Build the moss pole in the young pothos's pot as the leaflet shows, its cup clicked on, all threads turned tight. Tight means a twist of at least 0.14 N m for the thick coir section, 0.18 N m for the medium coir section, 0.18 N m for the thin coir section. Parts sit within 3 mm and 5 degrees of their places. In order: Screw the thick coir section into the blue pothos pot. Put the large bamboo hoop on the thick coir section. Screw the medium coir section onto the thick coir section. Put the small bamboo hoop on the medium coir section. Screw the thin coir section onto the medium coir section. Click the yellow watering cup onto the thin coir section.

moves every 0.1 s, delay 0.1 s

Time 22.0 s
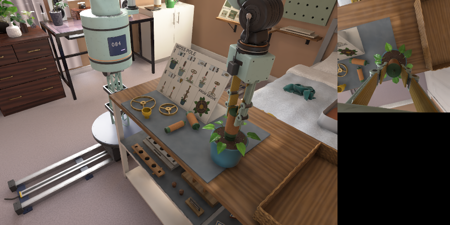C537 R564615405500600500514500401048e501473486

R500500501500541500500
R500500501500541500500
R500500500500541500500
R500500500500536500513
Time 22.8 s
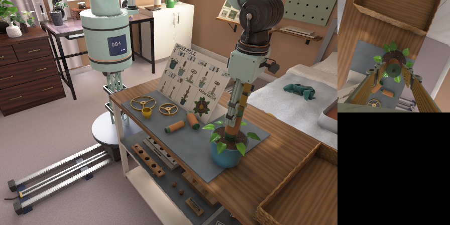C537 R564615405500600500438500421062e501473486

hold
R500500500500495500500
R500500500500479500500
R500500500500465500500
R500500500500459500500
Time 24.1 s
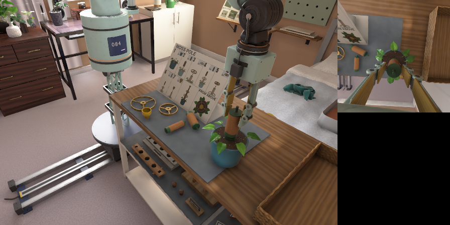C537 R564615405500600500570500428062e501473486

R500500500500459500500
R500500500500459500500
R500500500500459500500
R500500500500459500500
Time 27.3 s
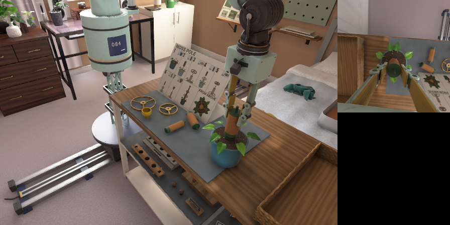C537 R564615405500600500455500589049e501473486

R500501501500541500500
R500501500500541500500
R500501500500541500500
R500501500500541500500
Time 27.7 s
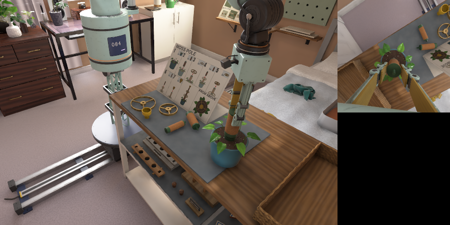C537 R564615405500600500515500599049e501473486

R500501501500541500500
R500501501500541500500
R500501501500541500500
R500501500500542500500
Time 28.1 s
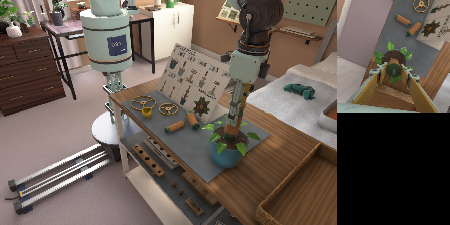C537 R564615405500600500569500572049e501473486

R500501500500542500500
R500501500500541500500
R500501501500541500500
R500501501500541500500
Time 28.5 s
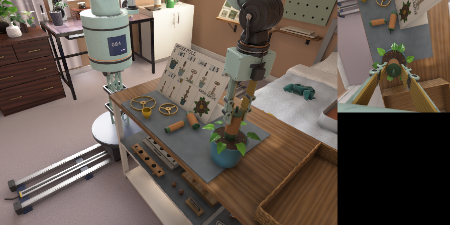C537 R564615405500600499598500518049e501473486

R500501501501541500500
R500501500501541500500
R500501500501541500500
R500501501500541500500
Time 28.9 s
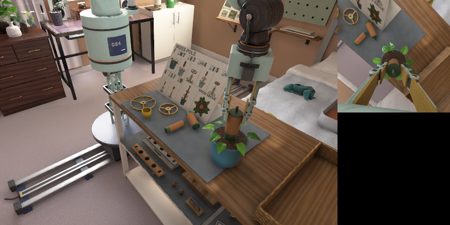C537 R564616405500600500591500458049e501474486

R500501501500541500500
R500501501500541500500
R500501500500541500500
R500501500500541500500
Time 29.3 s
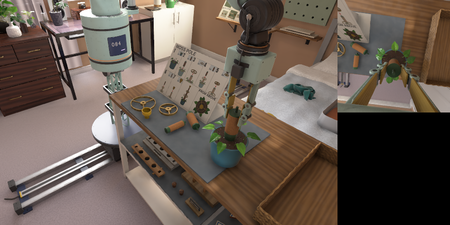C537 R564616405500600500550500413049e501474486

R500500501500541500500
R500500501500541500500
R500501500500542500500
R500501500500542500500
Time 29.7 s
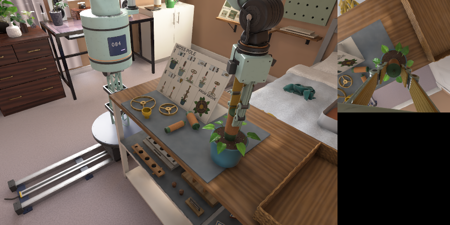C537 R564616405500600500491500400049e501474486

R500501500500541500500
R500500501500536500513
R500500501500521500500
hold
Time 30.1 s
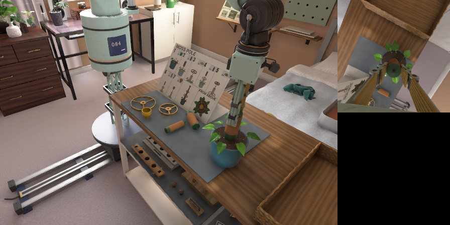C537 R564616405500600500439500420049e501474486

R500500500
hold
hold
R500500500500494500500
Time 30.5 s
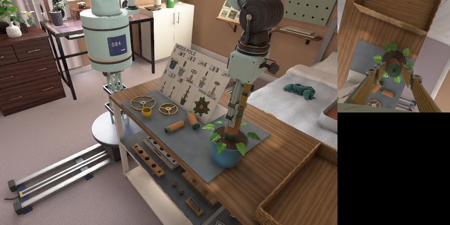C537 R564616405500600500438500421062e501474486

R500500500500479500500
R500500500500466500500
R500500500500460500500
R500500500500458500500
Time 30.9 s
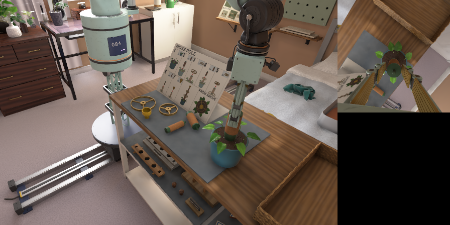C537 R564616405500600500476500403062e501474486

R500500500500458500500
R500500500500459500500
R500500500500459500500
R500500499500459500500
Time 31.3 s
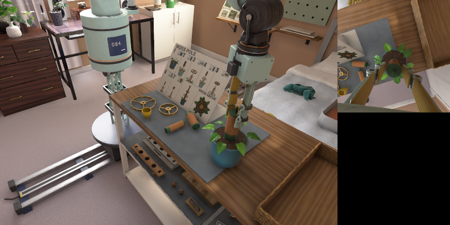C537 R564616405500600500537500407062e501473486

R500500499500459500500
R500500500500459500500
R500500500500459500500
R500500500500459500500
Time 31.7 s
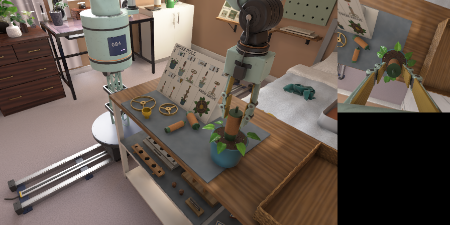C537 R564616405500600500584500446062e501473486

R500500500500459500500
R500500500500459500500
R500499500500459500500
R500500500500459500500
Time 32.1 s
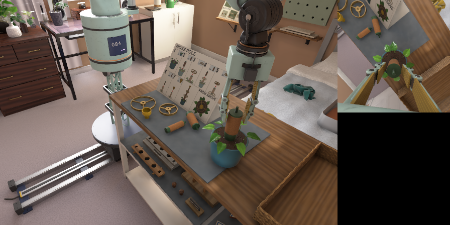C537 R564616405500600500600500504062e501473486

R500500500500459500500
R500500500500459500500
R500500500500459500500
R500500500500459500500
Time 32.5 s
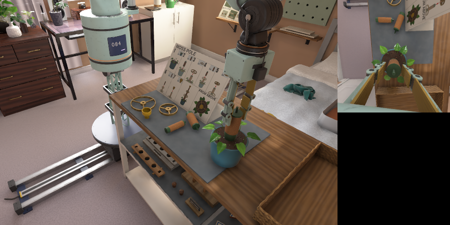C537 R564616405500600500579500561062e500473486

R500500500500459500500
R500500500500459500500
R500500500500459500500
R500500500500459500500
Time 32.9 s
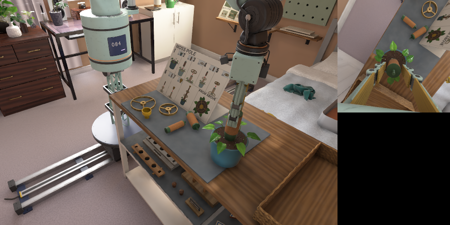C537 R564616405500600500529500596062e500473486

R500500500500459500500
R500500500500459500500
R500500500500458500500
R500500500500459500500
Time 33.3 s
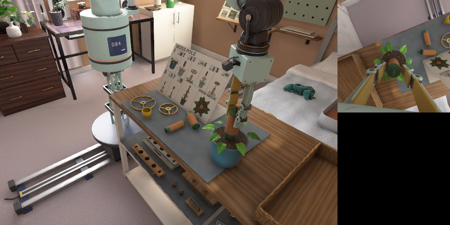C537 R564616405500600500468500595062e501474486

R500500500500459500500
R500500500500464500500
R500501500500479500500
hold
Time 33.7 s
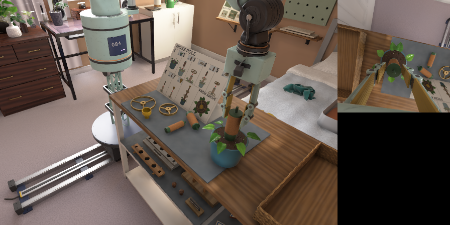C537 R564616405500600500427500568062e501474486

hold
hold
R500500500500500500481
hold
hold
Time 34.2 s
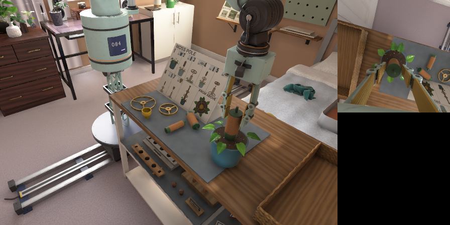C537 R564616405500600500427500568062e501474486

hold
hold
hold
R500500500500506500500
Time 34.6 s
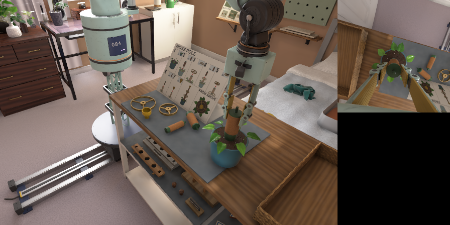C537 R564616405500600500427500568049e501474486

R500500500500521500493
R500500500500535500504
R500500500500541500500
R500500500500542500500
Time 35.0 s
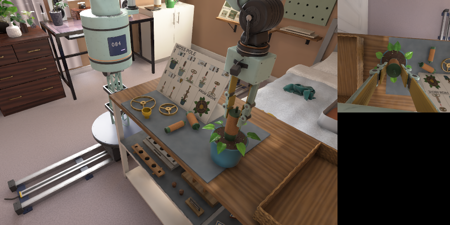C537 R564616405500600500456500590049e501474486

R500500500500542500500
R500500500500541500500
R500500501500541500500
R500500501500542500500
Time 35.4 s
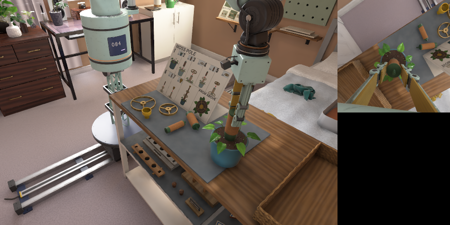C537 R564616405500600500516500599049e501474486

R500500501500542500500
R500500500500541500500
R500500500500542501500
R500500501500542501500
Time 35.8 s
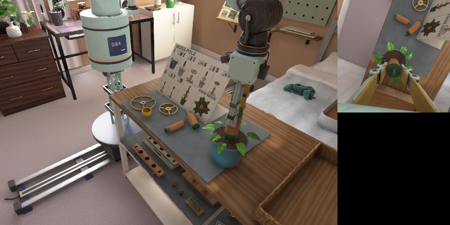C537 R564616405500600500571500571049e501474486

R500500501500542500500
R500500501500541500500
R500500501500541500500
R500500501500541500500
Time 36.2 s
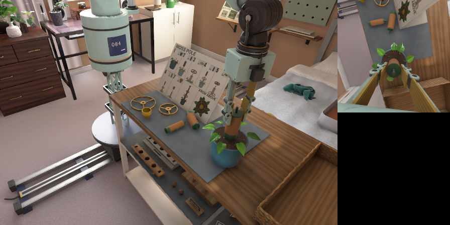C537 R564616405500600500599500516049e501474486

R500500501500542500500
R500500501501542500500
R500500501501542500500
R500500501501541500500
